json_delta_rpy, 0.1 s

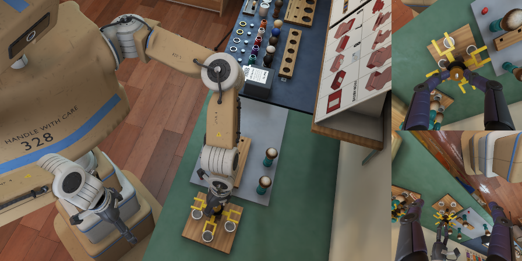R 325 2 273, 6 21 -98, -97 25 0, 126, tips 0 -74 146, 0 74 147. L 450 243 157, 0 0 -100, -8 100 0, 23, tips 0 20 146, 0 -19 146. Base. Camera 661 -63 1151, -39 38 -84, 66 75 2

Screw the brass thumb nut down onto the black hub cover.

{"left": {"rotation": {"roll": 0.0, "pitch": 0.1, "yaw": -12.1}, "grip": 0.06}}
